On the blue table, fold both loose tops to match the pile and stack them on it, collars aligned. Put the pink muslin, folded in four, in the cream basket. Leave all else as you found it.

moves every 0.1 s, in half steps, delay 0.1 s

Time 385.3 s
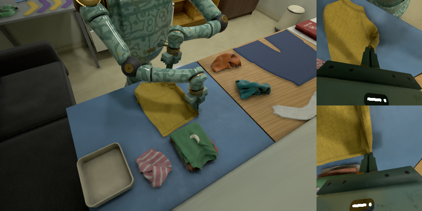C556 R551676364520597489580490560002e468621382 L514663415492598482578518561002e580613459

R483498489504498493500 L463500475503502490500
R483500486506498494500 L465504476503502490500
R483502486506498494500 L468510475501502489500
R482506488504498493500 L469518478502500488500
R482508488504498493500 L469526478502500488500
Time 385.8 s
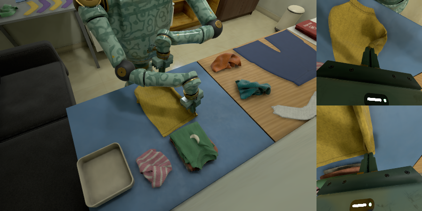C556 R547676361526596494578483561002e461624379 L505665408501599485580508560002e568612445

R483512489505498491500 L470532479502500488500
R483514489507498492500 L472534480501500489500
R485514490507498492500 L476534482499500493500
R485514490505498491500 L477534483
R489516491504498493500 L481532485
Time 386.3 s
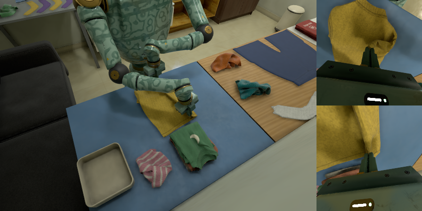C556 R543680358533594499575474561002e454626378 L498674403510599486580500560002e557615440

R490516492504498493500 L483530489
R495512497 L489522491
R496508500504500497500 L493514496
hold
R498500499500500500500
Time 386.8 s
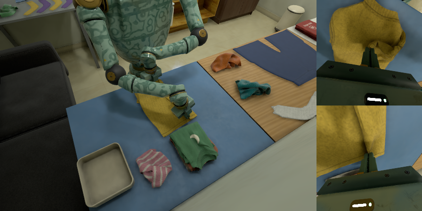C556 R541683356537593503573469561002e452628378 L495680400510599486580500560002e553618440

hold
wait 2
L497500501
R499500502501500498500 L494500499
R498500499 L488500498499502502500
R497498498502498497500 L481500497
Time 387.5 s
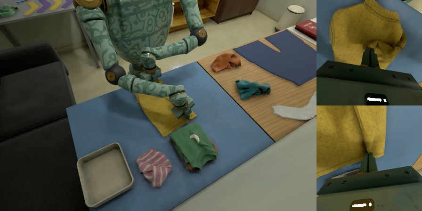C556 R541683356537593503573469561002e452628378 L494680400510599486580500560002e552618440

R497498498503498495500 L477502496496504503500
R498498499503498495500 L474502497496504503500
R498498499503498495500 L479502497498504503500
L481500497498502503500
R497500501504500497500 L485500498498502503500
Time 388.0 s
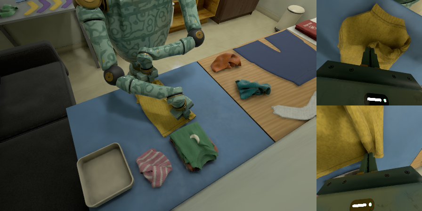C556 R540683356541591505571465561002e450628377 L489681399507598484582504557002e548620439

L489500499
R498500499
hold
hold
hold
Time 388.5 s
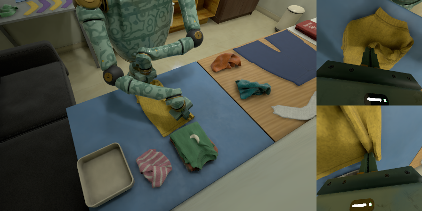C556 R540683355542591507571463560002e449628377 L487681399506598483582505557002e548620439

hold
R497498501 L501500498
R497498498 L502500497498498499500
R493498496 L505498491498494499500
R490498494 L507498488498492499500
R486498492 L510500483498490499500
R486498492500498500500 L509500480497488496500
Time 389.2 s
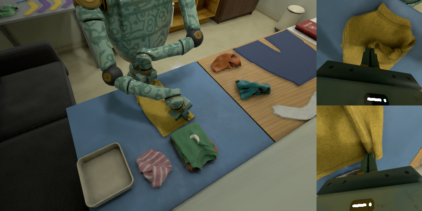C556 R538683354542591506571463560002e447628377 L488681396507598482580505560002e547620439

R488498493 L511500481497488496500
R490498494 L509498484498490499500
R491498495 L506498490498494499500
R495498497 L501498494
hold
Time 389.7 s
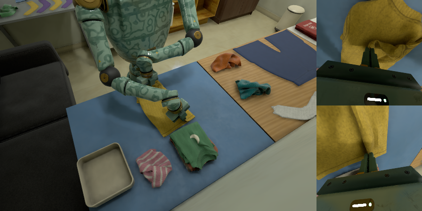C556 R535683353541591507570463561002e445628376 L490681392510598481574505567002e546619438

hold
L502500501
hold
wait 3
R501500503
hold
